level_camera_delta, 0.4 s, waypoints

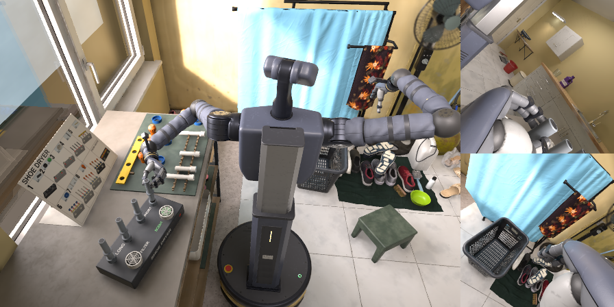R 669 851 1206, 0 100 0, 11 0 99, 96, tips 15 -12 123, 21 106 124, 4 106 125, -13 107 122, -28 104 102. L -335 930 795, -29 0 -96, -96 0 29, 16, tips 16 -32 124, 24 -63 125, 7 -63 125, -10 -43 56, -22 -42 51. Base. Camera 1113, -1 70 72, 100 1 0

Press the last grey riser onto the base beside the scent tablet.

L500507500500500500485t503479492i498512496m499512495r500500500l501501501 B500500500
